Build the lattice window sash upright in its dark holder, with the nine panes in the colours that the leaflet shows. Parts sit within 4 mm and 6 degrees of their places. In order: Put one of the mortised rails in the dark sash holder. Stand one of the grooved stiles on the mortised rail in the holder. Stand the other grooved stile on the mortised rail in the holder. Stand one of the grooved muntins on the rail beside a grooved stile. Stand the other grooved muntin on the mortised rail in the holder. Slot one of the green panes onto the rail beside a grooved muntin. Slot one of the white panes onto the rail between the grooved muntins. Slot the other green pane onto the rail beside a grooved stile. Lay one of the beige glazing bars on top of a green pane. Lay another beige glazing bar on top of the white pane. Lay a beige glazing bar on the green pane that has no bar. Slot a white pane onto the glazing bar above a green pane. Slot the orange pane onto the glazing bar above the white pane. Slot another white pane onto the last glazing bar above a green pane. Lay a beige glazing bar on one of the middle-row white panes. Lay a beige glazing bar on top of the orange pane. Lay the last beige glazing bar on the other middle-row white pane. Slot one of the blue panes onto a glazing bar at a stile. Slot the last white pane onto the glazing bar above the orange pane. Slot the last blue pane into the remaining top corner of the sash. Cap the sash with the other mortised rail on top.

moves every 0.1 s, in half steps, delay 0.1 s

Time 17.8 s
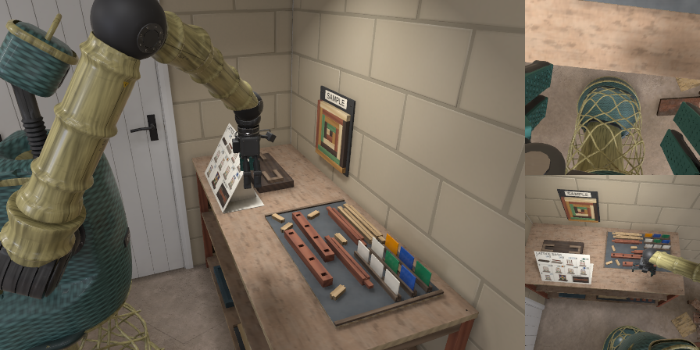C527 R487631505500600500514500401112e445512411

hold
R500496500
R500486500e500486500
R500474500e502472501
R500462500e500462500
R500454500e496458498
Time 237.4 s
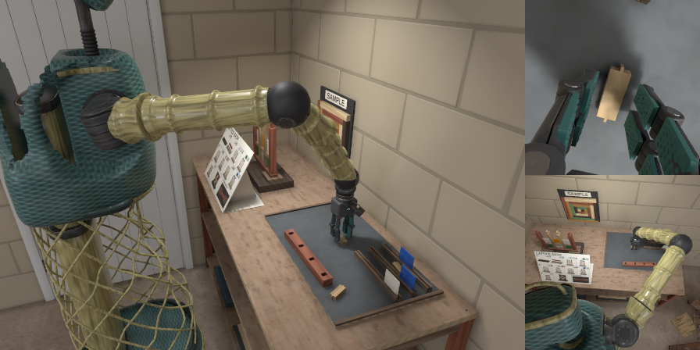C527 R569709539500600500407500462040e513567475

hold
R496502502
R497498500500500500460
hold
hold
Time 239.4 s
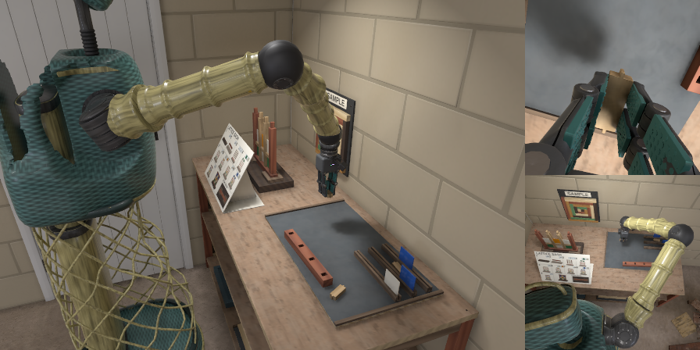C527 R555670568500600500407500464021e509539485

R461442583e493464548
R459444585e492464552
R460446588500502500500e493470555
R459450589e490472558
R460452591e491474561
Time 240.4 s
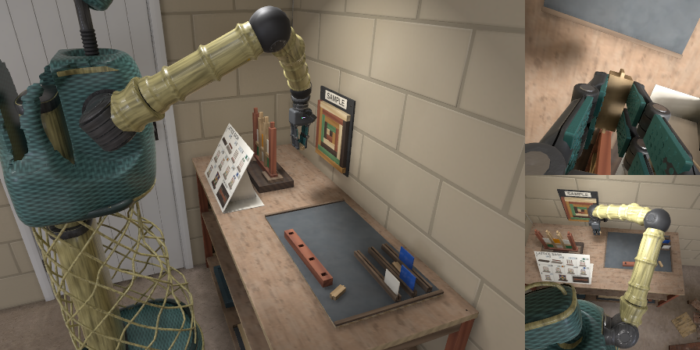C527 R532642618500600500406500465021e502523519

R460454591e481484564
R457454591e480486565
R456454590e478488567
R456456592e477490568
R456464592e476496570
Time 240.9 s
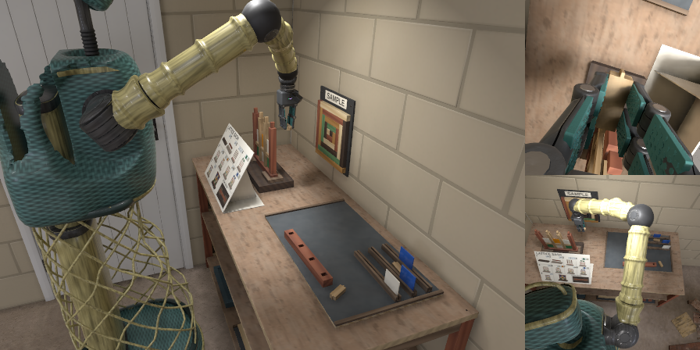C527 R521629643499600500406500466021e496520537

R458470594501502498500e476500573
R455476594e475504574
R456480595e471508579
R455486597e470516581
R454490598e469520582
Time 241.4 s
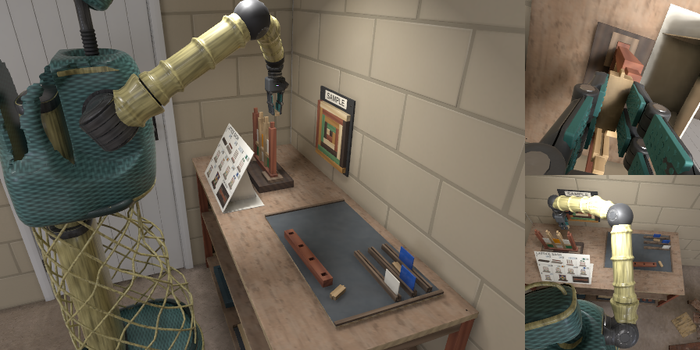C527 R508623670500600500406500467021e488522559

R454496598e467526585
R454500598e462530585
R454502598e459534585
R455502594e459536579
R461512579e463538570
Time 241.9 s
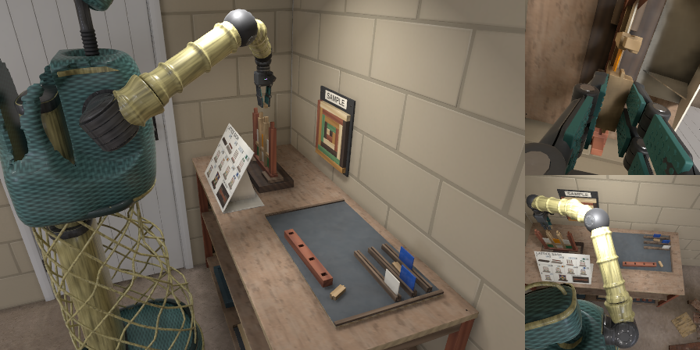C527 R495623697500600500406500467021e478531583

R472520562e472536552
R485524536
R493522515
R498512503
hold
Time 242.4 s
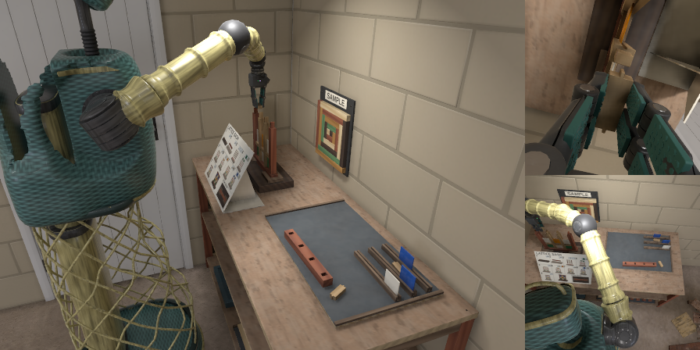C527 R491628706500600501406500467021e473537591

hold
hold
hold
R501500498
R502500497
hold
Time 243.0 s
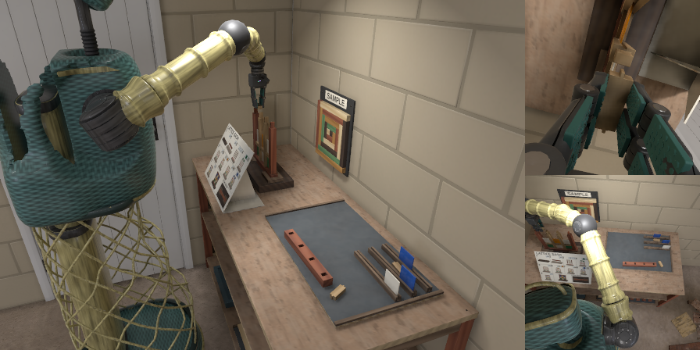C527 R491628706500600501406500467021e473537591

R501500498
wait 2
R499506502
R499514502
R499522502
R499526502
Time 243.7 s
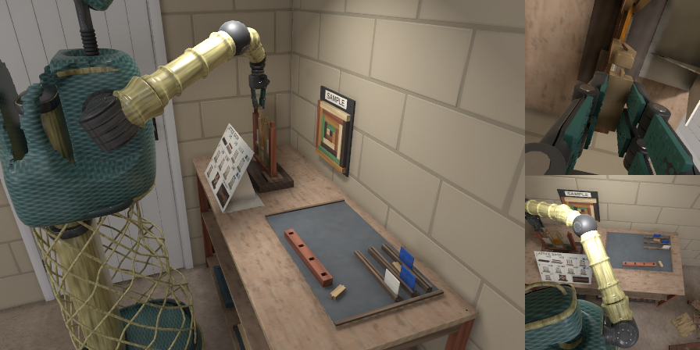C527 R491630706500600501406500467021e473539592

R497530500
R498532499500502500500
R500534500e506522505
R500538500e509526505
R500548500
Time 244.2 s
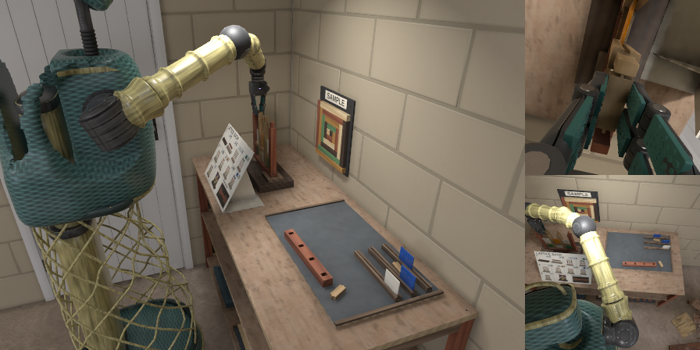C527 R491639706500600501405500468021e475544593

R500556500
R497562500
R500560500e504534511
R500548500e506530505
R501532498
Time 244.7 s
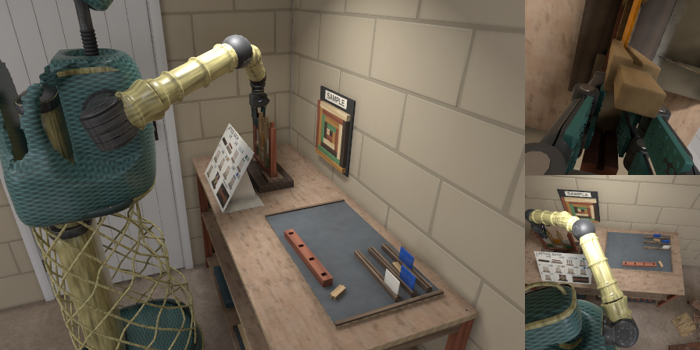C527 R491655706500600500405500468021e475552596

R501514498
R498504499
hold
hold
hold
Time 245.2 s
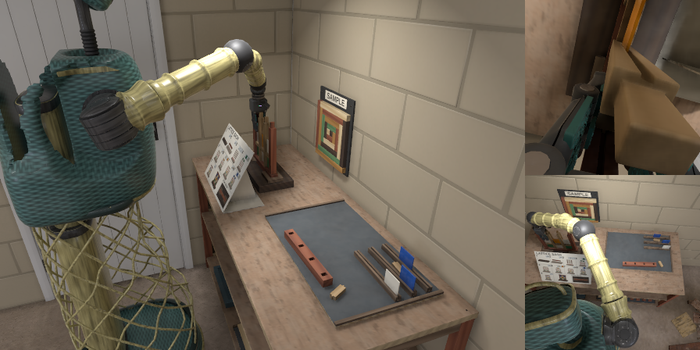C527 R491658706500600501405500468021e476553596

hold
R499498502
R498498503
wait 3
R498500499500500500519
hold
